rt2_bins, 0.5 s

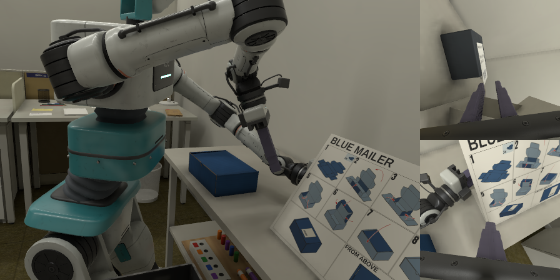R 439 12 178, 42 -5 -91, -12 -99 0, 0. L 677 23 96, 75 -65 -9, 7 -6 100, 26. Base. Camera 332 -774 447, -8 96 -27, 99 10 8

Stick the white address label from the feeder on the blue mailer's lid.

0 128 128 128 128 128 128 255 153 107 116 128 128 128 203 128 128 128
